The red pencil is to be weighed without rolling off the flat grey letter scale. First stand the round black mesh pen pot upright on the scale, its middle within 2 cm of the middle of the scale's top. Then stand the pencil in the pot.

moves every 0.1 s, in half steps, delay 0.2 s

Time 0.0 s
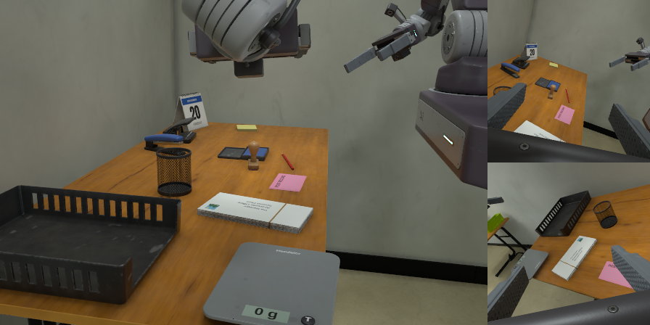C517 R575518530424539448458532585110e621447521 L505508413510518598599491492110e545457363

hold
R492508500501498494500 L496498482500496500500
R480524501501496485500 L490500457500488500500
R463542500501494475500 L485500434500480500500
R451554501503494467500 L486500419500476500500
R443560503508496463500 L489498414500474500500
R437562504512496462500 L490498412500474500500
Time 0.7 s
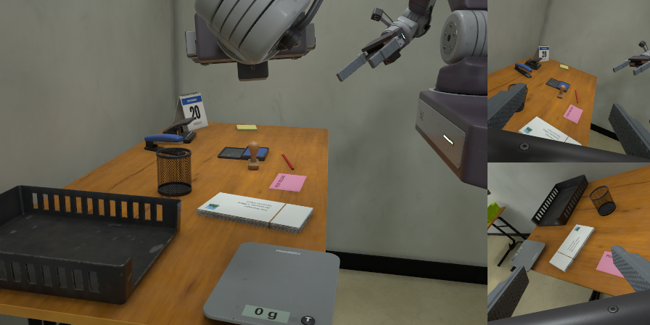C517 R569525530432548445460537583110e617447522 L502508403499518598600491502110e547457359

R428562506514498464500 L494500411500474500500
R419560504519500465500 L501500412500474500500
R410554502524504468500 L505500413500474500500
R405548497525506474500 L509498412500474500500
R400540492527506482500 L515498413500474500500
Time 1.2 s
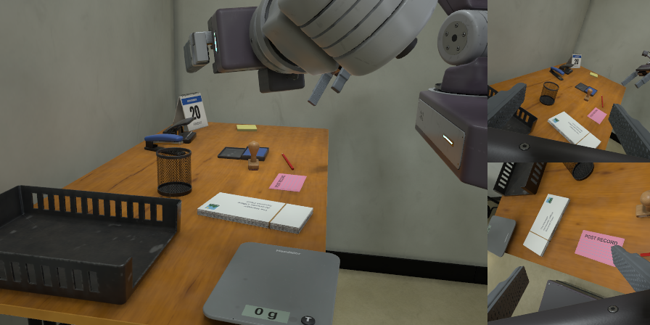C517 R550542531454574450470540587110e600449521 L500508379475518595596491526110e554457348

R395532489528508488500 L520498416500474500500
R393522481525508492500 L518500426500478500500
R394516475524508497500 L516500443500484500500
R394512468523510503500 L511498467500490500500
R395508462520510508500 L505498487
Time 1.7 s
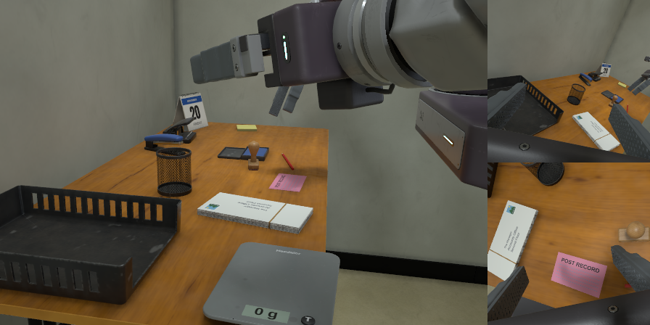C517 R523551528465589471480524595110e582451513 L504508357455518587588491547110e564457339

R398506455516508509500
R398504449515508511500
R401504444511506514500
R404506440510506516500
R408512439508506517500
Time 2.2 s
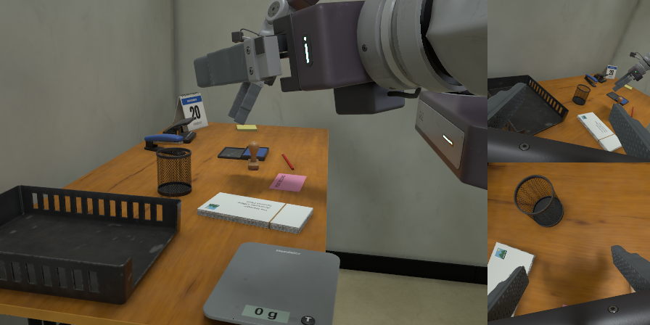C517 R495554517458590488487507599110e569454502 L504508354452518586586491550110e566457337

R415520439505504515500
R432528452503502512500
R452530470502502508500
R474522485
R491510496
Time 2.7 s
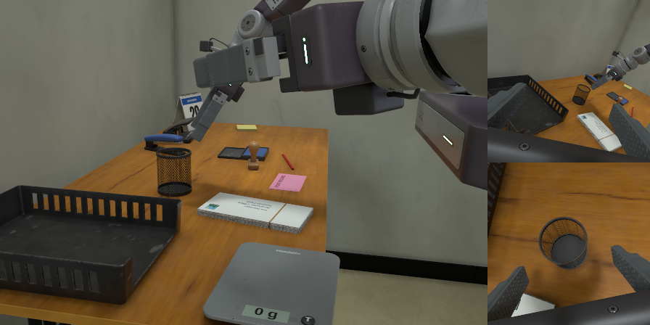C517 R474559503449586495490500599110e558462492 L504508354452518586586491550110e565457337

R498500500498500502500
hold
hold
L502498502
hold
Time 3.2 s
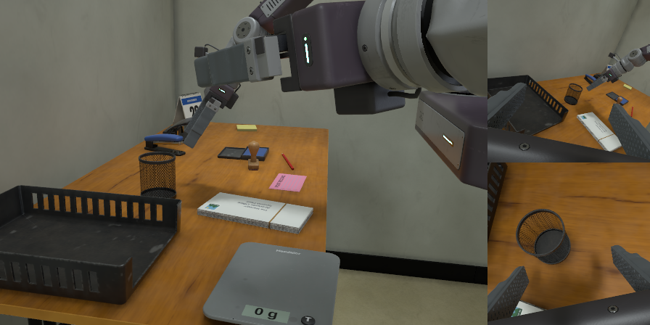C517 R470562501448585495490500600110e556466492 L504508354452518586586491550110e566457337

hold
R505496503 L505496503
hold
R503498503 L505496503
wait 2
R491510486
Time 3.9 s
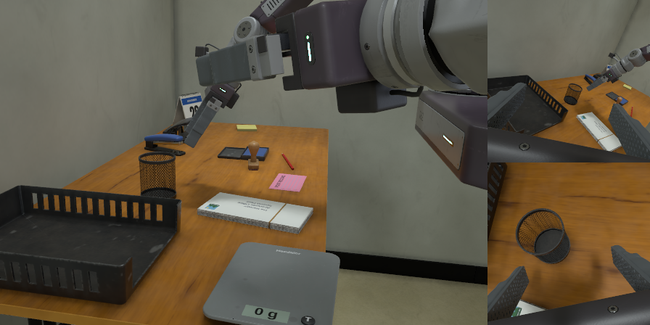C517 R471562502448585495490500600110e556465492 L505508354452518586586491550110e566457337

R478524468
R468536456
R461540455
R455546463
R452550476500500502500
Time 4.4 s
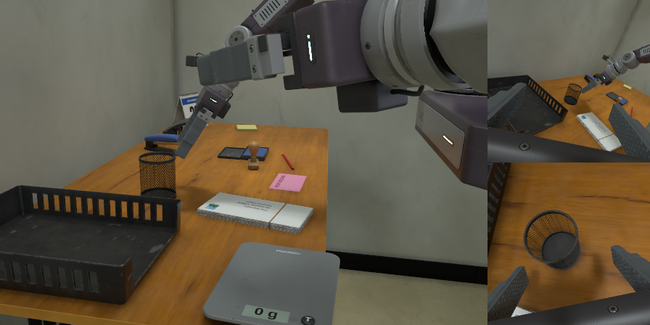C517 R465568495448585495490500600110e552471489 L505508354452518586586491550110e566457337

R452546488
R457538493
R469528497
R479520499500500502460 L502498502
R488510501500500502460
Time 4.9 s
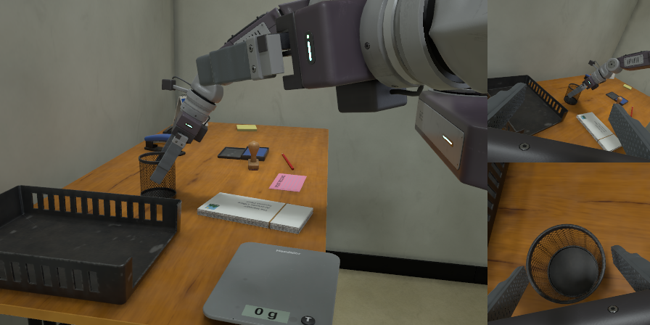C517 R453580490448585495490500600110e545490485 L505508354452518586586491550110e566457337

R494504501500500500460
R498500502498500500460
R502500502498500502460
R502500502500500502490
R502500502500500500490
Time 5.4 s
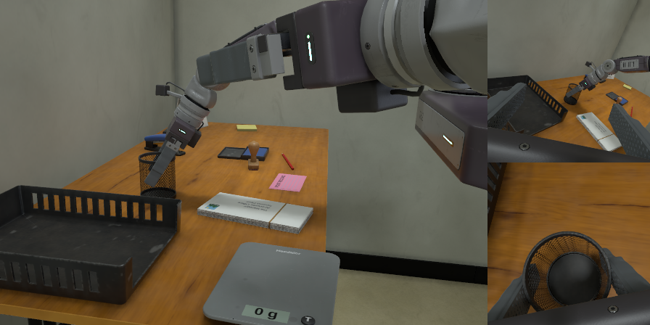C517 R450582490448585495490500600079e544499485 L505508354452518586586491550110e566457337

R502500502500500500490
hold
hold
R503472497
R506442492500496500500
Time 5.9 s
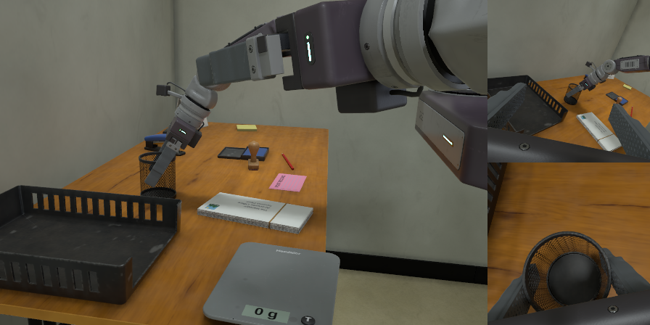C517 R450582490447585495490500600079e544498485 L505508354452518586586491550110e566457337

R514414480500488500500
R527406465500480500500
R541414446498474500500
R552432429498470498500
R559458415500470498500
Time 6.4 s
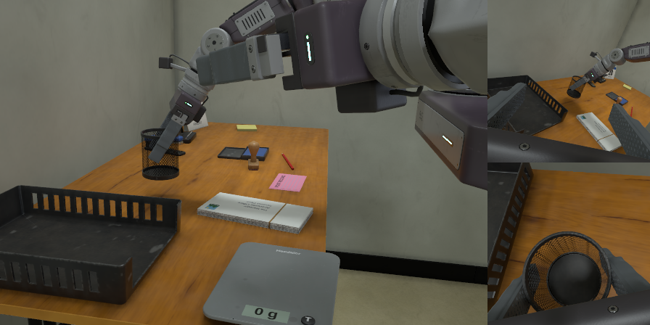C517 R454565484447584490480499598079e547483484 L505508354452518586586491550110e566457337

R565478407500470498500
R569492405500470498500
R569496405498470498500
R567498405498470500500
R569498405498470500500
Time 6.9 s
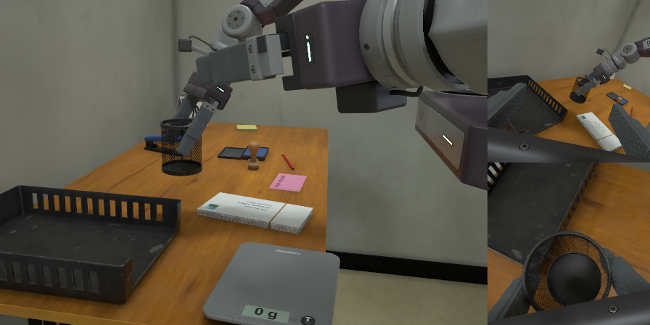C517 R470557460453585477455499589079e554464477 L505508354452518586586491550110e566457337

R569498405500470498500
R569498406500470498500
R569500406498470498500
R569498406498470500500
R569498406498470500500
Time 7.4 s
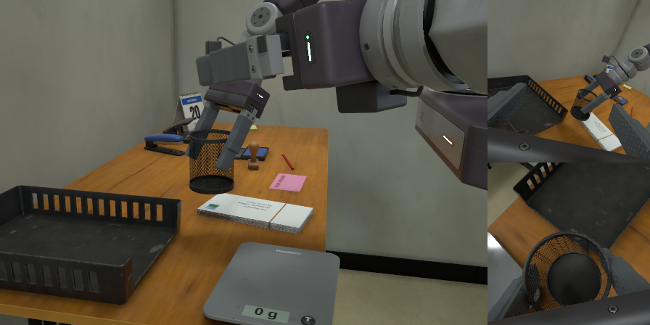C517 R487557435460585465433499574079e560457467 L505508354452518586586491550110e566457337

R569498406500470500500
R569502406500472498500
R568508409498472498500
R563526416498472498500
R555542428498474500500
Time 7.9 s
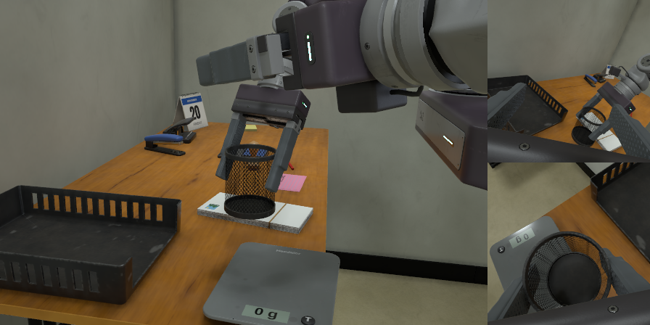C517 R502558412470585457417499556079e565454457 L505508354452518586586491550110e566457337

R538546452498480500500
R523540474500488500500
R510524490500494500500
hold
hold
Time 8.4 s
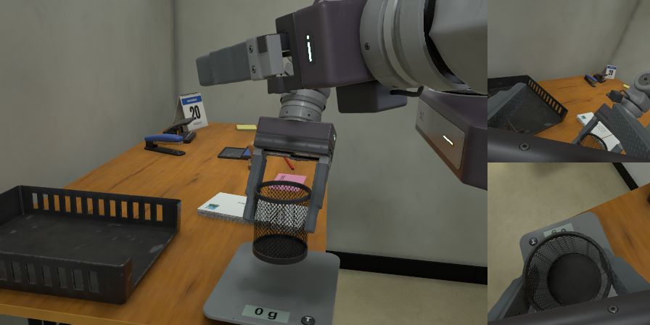C517 R514568395480585452408500538079e564460448 L505508354452518586586491550110e566456337

hold
R502516502
R502532502
R500534502
R500528502
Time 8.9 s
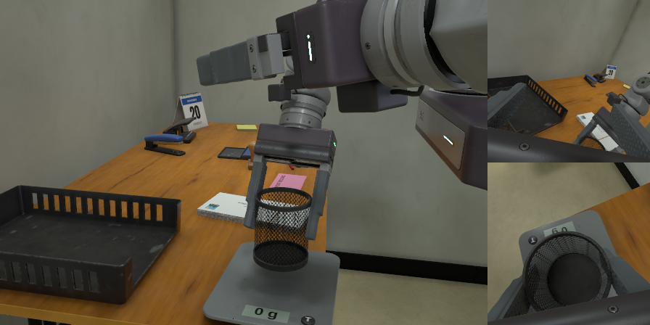C517 R514571395480585451408500538079e563462447 L505508354452518586586491550110e566456337

R503520503
R503512503
R502506502
hold
hold
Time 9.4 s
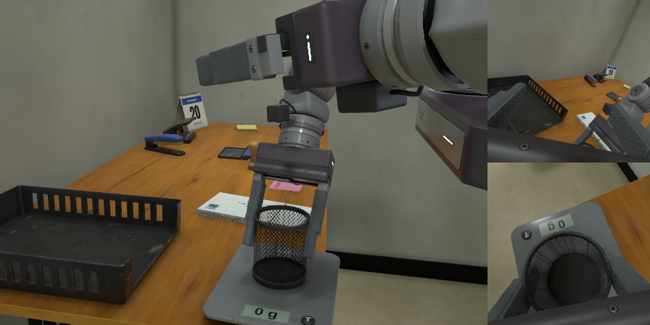C517 R514577395480585451408500538079e560467445 L505508354452518586586491550110e566456337

R502500502498500500531
hold
hold
hold
hold
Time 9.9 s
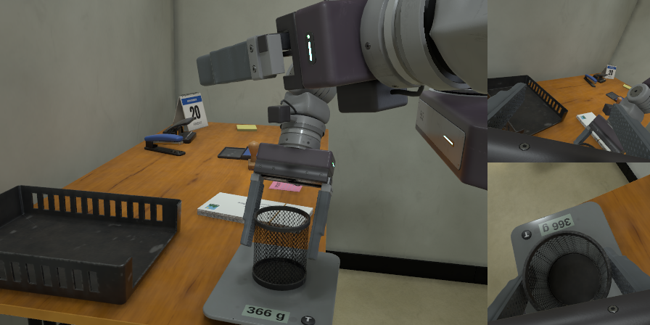C517 R514578395479585451408499538103e560467445 L505508354452518586586491550110e566457337

hold
hold
hold
R503472512
R505444523
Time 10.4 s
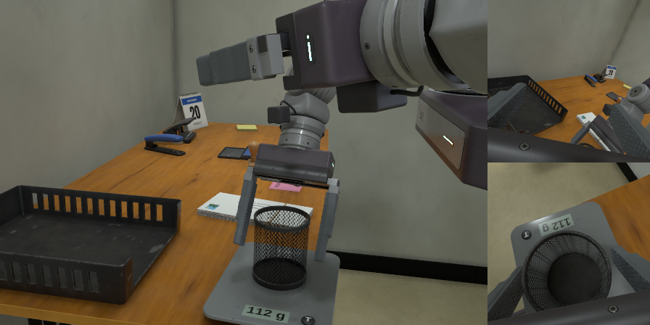C517 R514578395479585451408500538110e560467445 L505508354452518586586491550110e566457337

R511422539498500500500
R518414551
R523418567504498499500
R525436583510496498460
R521470600518494496460
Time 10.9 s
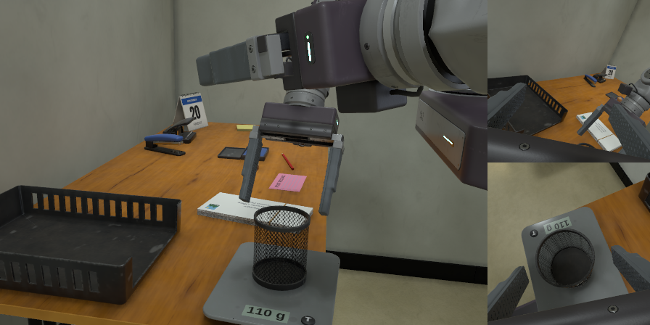C517 R517561404479584450408499538110e566455453 L505508354452518586586491550110e566457337

R513502612524492497460
R506522618526490496460
R504528618528490496466
R505528620530492497500
R505526620530492497500
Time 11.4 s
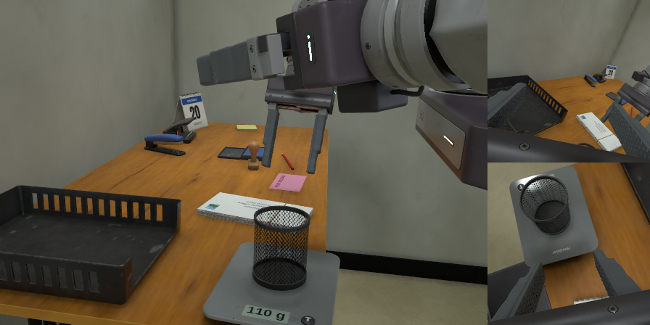C517 R520556428483591462405496532065e572446464 L505508354452517586586491550110e566457337

R508522619530492495500
R509520621530492495500
R511516623530492497500
R513514622530492495500
R513510620528492496500
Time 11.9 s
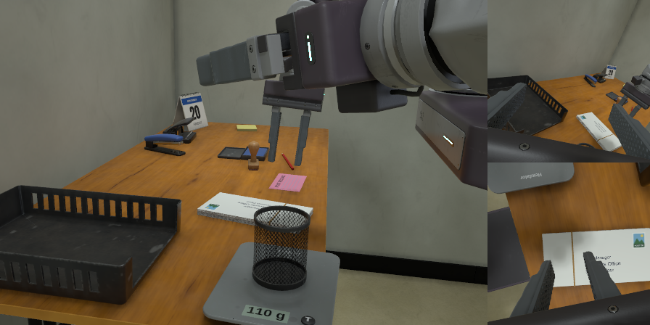C517 R522563462489599487403493523040e570446472 L505508354452518586586491550110e566457337

R513506622528490496500
R515504622530490495500
R517502621530492495500
R519498621530492495500
R519494621530490495500
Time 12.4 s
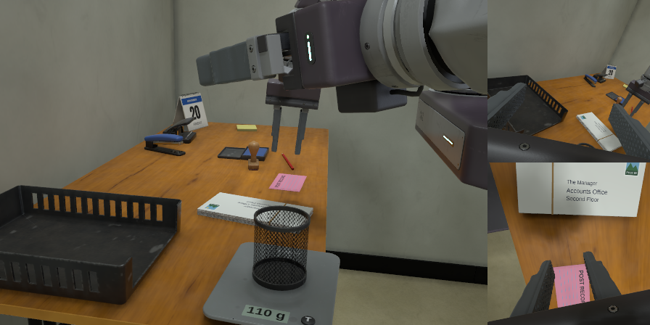C517 R527565493494599510401493513040e569447480 L505508354452518586586491550110e566457337

R521492620528490496500
R521492620528490496500
R523494618530490495500
R522498616528488496500
R518506609526488496500
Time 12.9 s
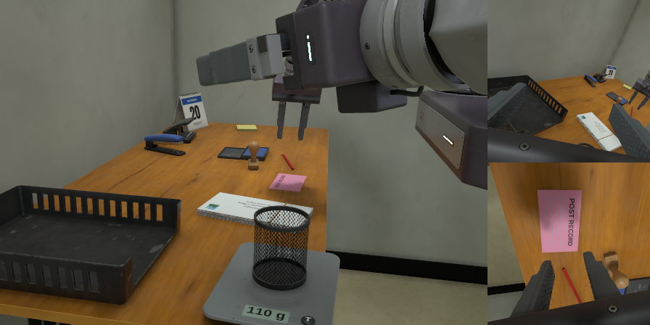C517 R532564524496594533400495502040e570448489 L505508354452518586586491550110e566457337

R516516599524490497500
R513532583518492498500
R509544566512492497500
R506548544
R505542523504498501500
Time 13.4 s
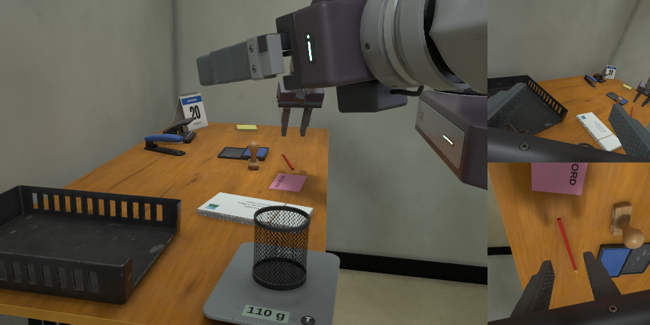C517 R537568547496588548400499494040e568453500 L505508354452518586586491550110e566457337

R502526510
hold
hold
hold
R499518506
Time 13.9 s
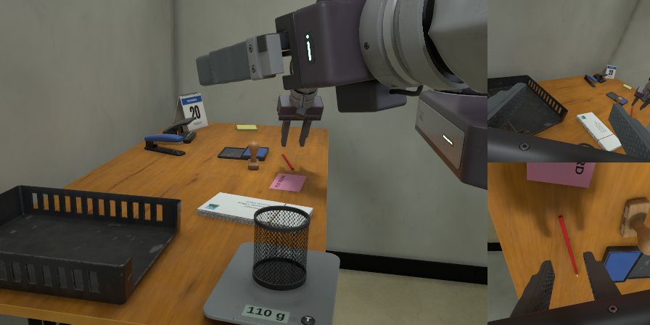C517 R538577553495586551400500491040e565461505 L505508354452518586586491550110e566457337

R499538513
R499550515
R499550515
R500540510
R500528508500500500482
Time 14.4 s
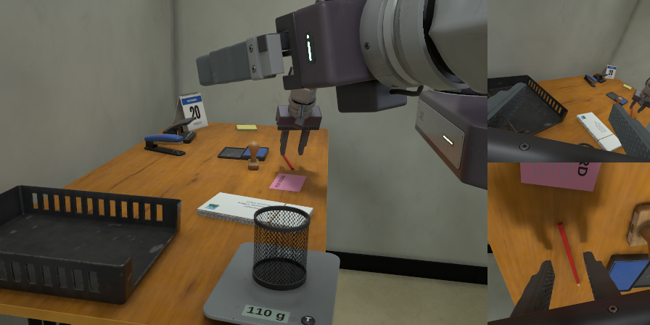C517 R537585556496586551400500491040e562466508 L505508354452518586586491550110e566457337

R499520506
R501516506
R501508504
R502502502
R502500500
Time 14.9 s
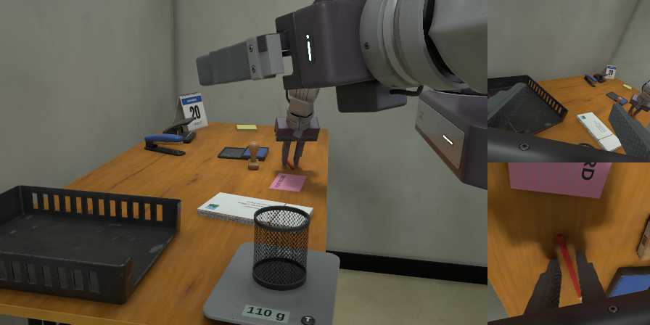C517 R537592558496586551400500491022e560474510 L505508354452518586586491550110e566457337

R502500500500500500478
hold
hold
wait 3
R499472506
R499442513502500500500
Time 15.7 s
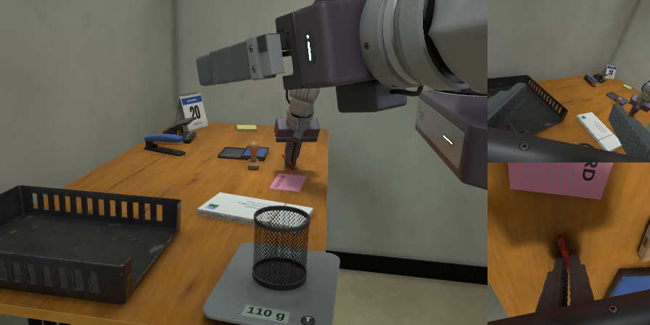C517 R537592557496586551400500491006e559474511 L505508354452518586586491550110e566457337

R500414510504502499500
R497400503
R488398484498506502500
R478406464494508508500
R466424438489512515500
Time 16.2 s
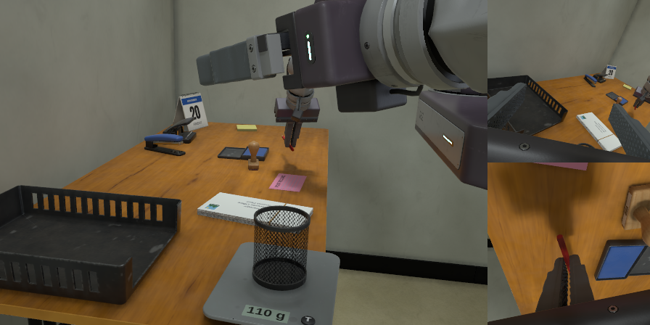C517 R536576559496585553400500492006e565462507 L505508354452518586586491550110e566457337

R455440420486514518500
R451454409482514519500
R449464403480514519500
R450472398480514519500
R452478396478514519500
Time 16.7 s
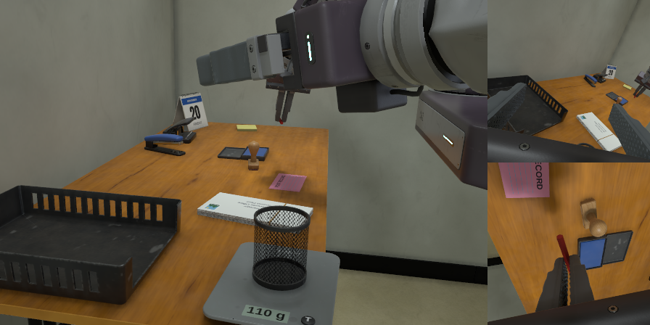C517 R526557543490589545401488503006e572448495 L505508354452518586586491550110e566457337

R457482393475514518500
R461484392475514518500
R465484389475514516500
R469482388474512514500
R472480387474510512500
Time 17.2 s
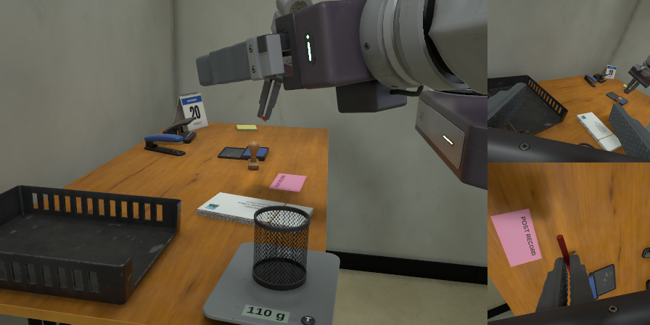C517 R514550515480593530406473520006e574444484 L505508354452518586586491550110e566457337

R476480386472510511500
R482478385471512509500
R486476384471510509500
R490474383471508507500
R494472384471508507500
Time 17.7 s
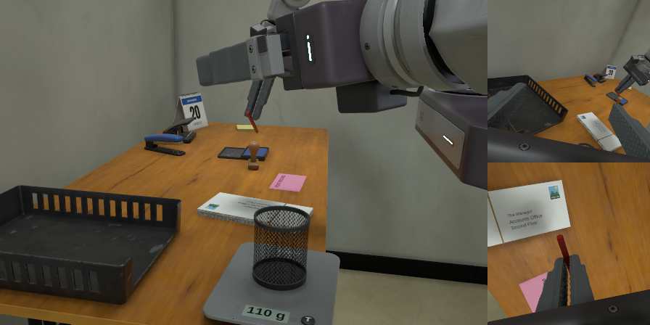C517 R506546489473595514411470534006e576442476 L505508354452518586586491550110e566457337

R499470385470508505500
R505470384470508503500
R507468384469508501500
R509468385469506501500
R511468385469504501500
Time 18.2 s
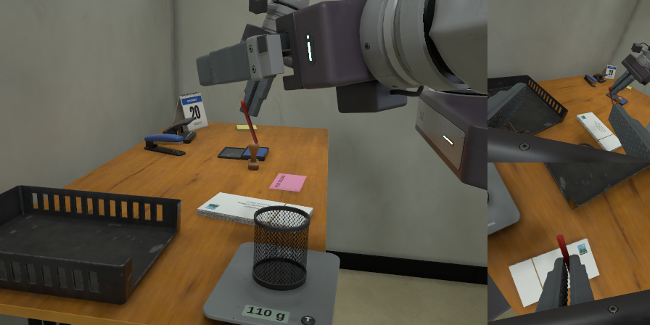C517 R504538455467594491417476550006e580440470 L505508354452518586586491550110e566457337

R511468385471504500500
R513470386473504498500
R515472386475504497500
R513478384479502497500
R513484384481502496500
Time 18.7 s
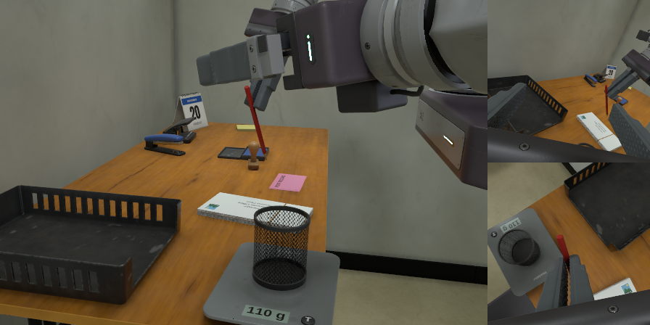C517 R506530425466589470420489559006e582439464 L505508354452518586586491550110e566457337

R508496390485500497500
R503506397489500498500
R502512418
R503512442
R502506471
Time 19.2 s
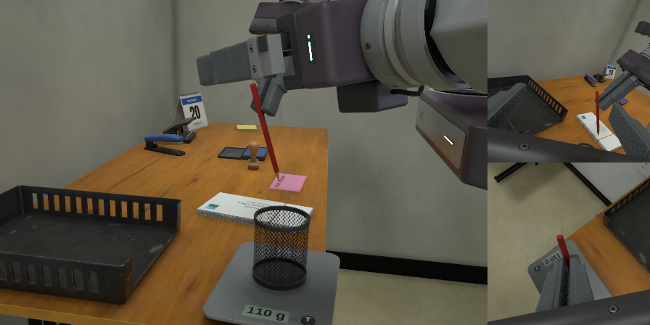C517 R507527396467585459421499561006e580443454 L505508354452518586586491550110e566457337

R502500491498500500500
hold
hold
R504522507
R508546510
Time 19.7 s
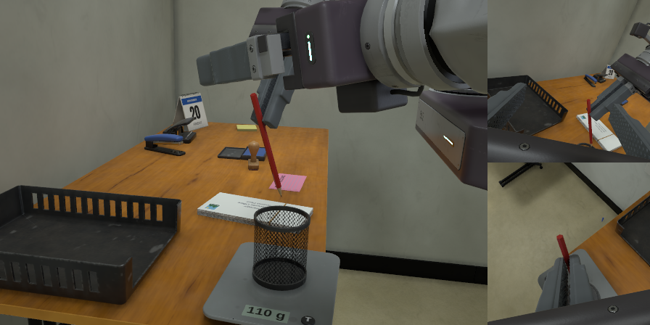C517 R507529388467584458421500561006e578446450 L505508354452518586586491550110e566456337

R511564514
R514572517
R515576519
R514574517
R511562514
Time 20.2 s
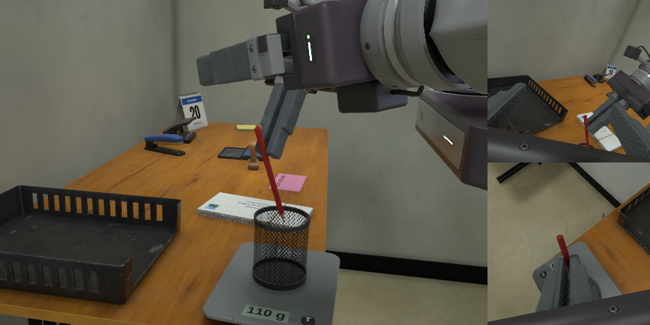C517 R509542390467584458421500561006e576448449 L505508354452518586586491550110e566457337

R507550511
R506536507
R503524505
R503512503
hold
